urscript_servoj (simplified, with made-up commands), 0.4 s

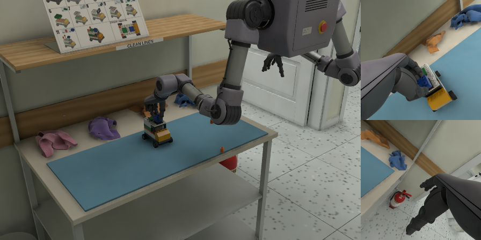R joints -26 19 140 9 -76 15, 330 -310 238, 0 0 -100, 100 0 0, 96, tips 15 -12 123, 26 105 124, 5 106 125, -16 106 122, -40 102 103. L joints -11 17 111 16 -61 3, 430 341 144, 1 -1 -100, -100 6 -1, 25, tips 15 -27 124, 22 -67 125, 5 -67 125, -12 -43 56, -27 -37 55. Torso joints 603. Base. Camera -940 1237 935, 72 -54 -44, -60 -80 -1
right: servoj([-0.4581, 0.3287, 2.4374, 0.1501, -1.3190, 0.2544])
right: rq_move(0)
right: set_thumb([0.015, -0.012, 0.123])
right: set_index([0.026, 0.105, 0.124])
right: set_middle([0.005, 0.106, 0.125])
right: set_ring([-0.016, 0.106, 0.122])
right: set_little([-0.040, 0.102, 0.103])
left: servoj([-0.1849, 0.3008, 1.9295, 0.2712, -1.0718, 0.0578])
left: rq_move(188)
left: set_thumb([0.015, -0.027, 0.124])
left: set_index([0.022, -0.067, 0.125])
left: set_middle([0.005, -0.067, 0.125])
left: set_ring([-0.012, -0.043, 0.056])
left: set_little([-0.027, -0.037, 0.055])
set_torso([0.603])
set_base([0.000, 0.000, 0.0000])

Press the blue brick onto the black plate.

right: servoj([-0.4576, 0.3276, 2.4373, 0.1497, -1.3194, 0.2535])
left: servoj([-0.1869, 0.3005, 1.9241, 0.2723, -1.0614, 0.0544])
left: rq_move(226)
left: set_thumb([0.019, -0.061, 0.110])
left: set_index([0.021, -0.049, 0.120])
left: set_middle([0.005, -0.049, 0.118])
